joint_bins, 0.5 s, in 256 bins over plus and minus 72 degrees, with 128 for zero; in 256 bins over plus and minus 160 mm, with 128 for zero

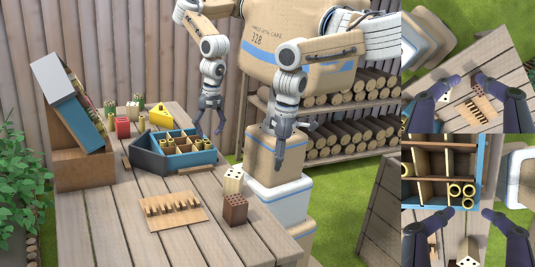R joints 92 -11 -114 90 -65 1 20, 308 -17 132, 1 0 -100, -99 16 -1, 42, tips 0 -29 146, 0 29 146. L joints 108 54 -121 127 -70 -2 30, 301 334 190, 1 -1 -100, 64 77 0, 22, tips 0 20 146, 0 -19 147. Torso joints 610. Base. Camera 960 1008 715, -46 -77 -44, -87 50 4

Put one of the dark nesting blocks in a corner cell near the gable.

128 129 128 129 128 127 128 84 128 128 128 128 128 128 128 126 128 128 128 128 130 45 128 128 128 128 128 128 128 130 115 128
